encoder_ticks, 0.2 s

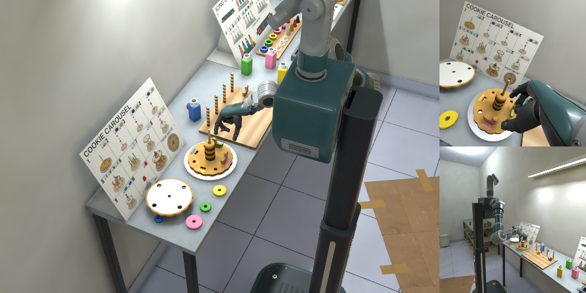R joints -29 38 -3 127 24 -44 33, 368 -185 136, 11 29 -95, 99 -2 11, 36, tips 15 14 127, 22 83 128, 5 47 108, -10 40 66, -21 39 59. Torso joints 868. Base. Camera -202 1114 1530, 29 -63 -72, -92 -40 -2
1716,2475,2009,3492,2319,1543,2421,36,15,14,127,22,83,128,5,47,108,-10,40,66,-21,39,59,868,0,0,2048

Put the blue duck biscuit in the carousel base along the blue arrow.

1717,2475,2009,3492,2319,1543,2421,71,15,-12,123,16,105,124,6,45,77,-10,41,66,-21,39,59,868,0,0,2048
